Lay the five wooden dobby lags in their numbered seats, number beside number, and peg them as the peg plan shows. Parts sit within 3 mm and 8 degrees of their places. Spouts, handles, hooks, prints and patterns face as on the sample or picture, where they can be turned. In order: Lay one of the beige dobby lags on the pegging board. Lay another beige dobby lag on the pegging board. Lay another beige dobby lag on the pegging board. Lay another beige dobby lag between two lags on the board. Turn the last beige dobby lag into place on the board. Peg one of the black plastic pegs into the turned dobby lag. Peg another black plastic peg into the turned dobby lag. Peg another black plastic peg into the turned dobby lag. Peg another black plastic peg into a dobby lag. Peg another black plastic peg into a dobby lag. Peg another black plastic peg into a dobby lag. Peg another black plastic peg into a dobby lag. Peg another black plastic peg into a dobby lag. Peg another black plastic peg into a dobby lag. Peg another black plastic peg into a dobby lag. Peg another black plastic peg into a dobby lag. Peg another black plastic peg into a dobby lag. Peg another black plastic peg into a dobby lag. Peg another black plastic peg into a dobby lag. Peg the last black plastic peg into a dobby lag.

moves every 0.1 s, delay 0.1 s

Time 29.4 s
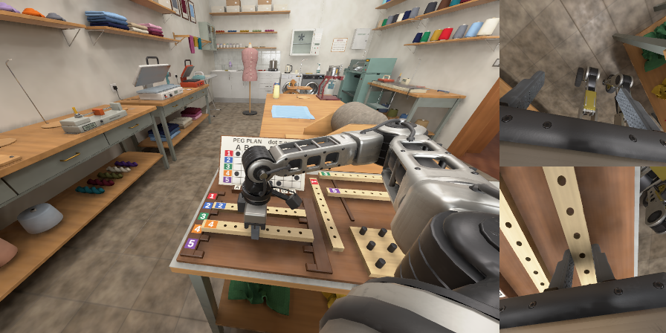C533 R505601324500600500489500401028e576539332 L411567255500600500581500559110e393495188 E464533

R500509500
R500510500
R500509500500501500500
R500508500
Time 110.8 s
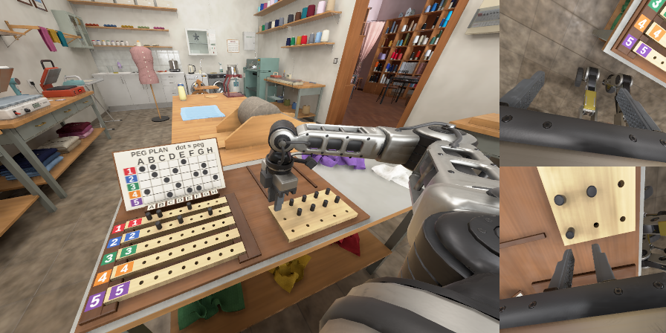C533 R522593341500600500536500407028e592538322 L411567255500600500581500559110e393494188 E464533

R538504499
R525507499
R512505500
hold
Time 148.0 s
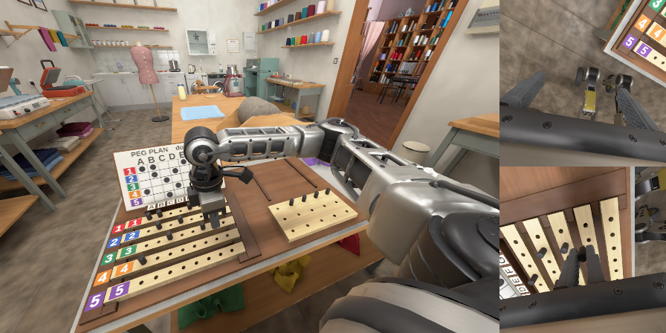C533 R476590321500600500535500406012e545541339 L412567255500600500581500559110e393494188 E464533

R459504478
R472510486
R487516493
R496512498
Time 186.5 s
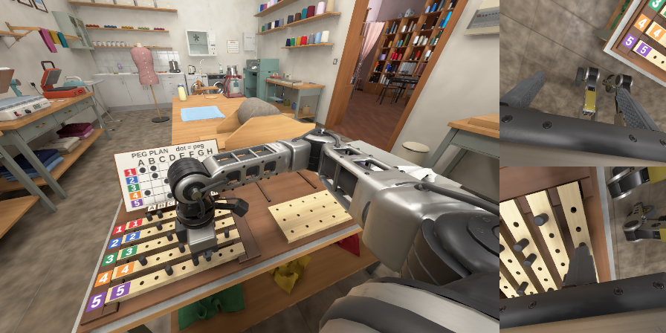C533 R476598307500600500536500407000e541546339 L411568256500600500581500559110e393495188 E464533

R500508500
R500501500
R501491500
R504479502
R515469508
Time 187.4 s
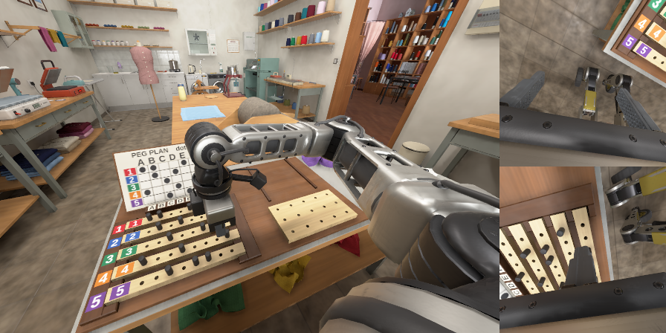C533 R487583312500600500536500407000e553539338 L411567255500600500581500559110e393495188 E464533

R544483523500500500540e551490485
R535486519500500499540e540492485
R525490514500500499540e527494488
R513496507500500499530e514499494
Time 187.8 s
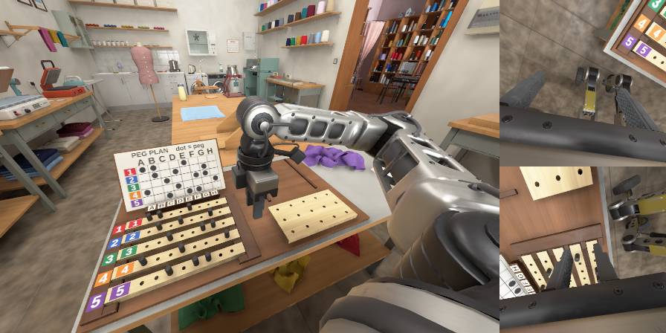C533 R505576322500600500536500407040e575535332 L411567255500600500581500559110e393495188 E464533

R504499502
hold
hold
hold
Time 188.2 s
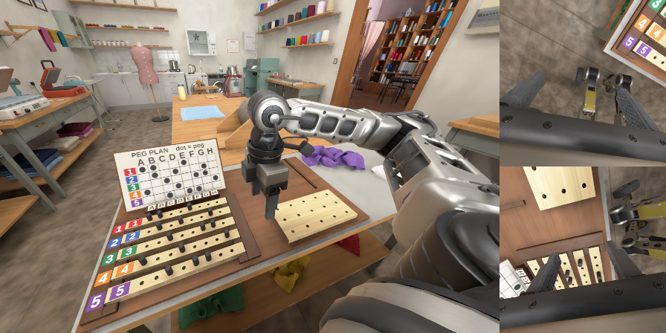C533 R508574323500600500536500407070e578535331 L411567255500600500581500559110e393495188 E464533

hold
hold
hold
hold
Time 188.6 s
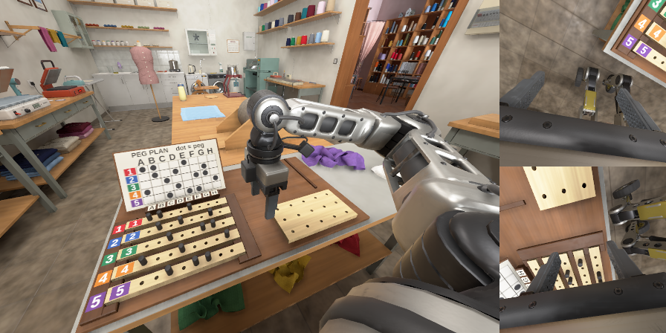C533 R508575323500600500536500407070e578535331 L411567255500600500581500559110e393494188 E464533

hold
hold
hold
hold
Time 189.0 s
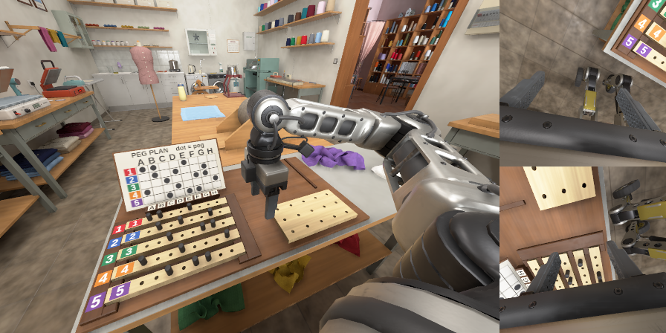C533 R508575323500600500536500407070e578535331 L411567255500600500581500559110e393494188 E464533

done
